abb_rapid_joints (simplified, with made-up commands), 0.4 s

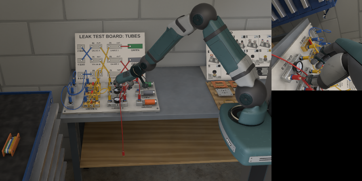R joints 39 35 108 -10 -43, 528 -397 948, -5 -49 -87, 99 -11 1, 26, tips 15 27 124, 24 68 126, 6 68 125. Torso joints 661. Base. Camera 568 1035 1797, -6 -85 -52, -100 6 0
MoveAbsJ [39.2,35.5,108.0,-9.9,-42.6], v10, fine, tool0;
g_MoveTo 26.0;
Set_thumb [14.8,26.7,124.3];
Set_index [23.8,67.5,125.8];
Set_middle [6.1,67.7,125.3];
Set_torso [660.6];
Set_base [0.0,0.0,0.0];

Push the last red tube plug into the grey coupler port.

MoveAbsJ [33.2,29.4,124.2,-22.7,-48.2], v300, fine, tool0;
g_MoveTo 26.1;
Set_thumb [15.0,26.6,124.3];
Set_index [23.8,67.4,125.8];
Set_middle [6.8,68.3,125.6];
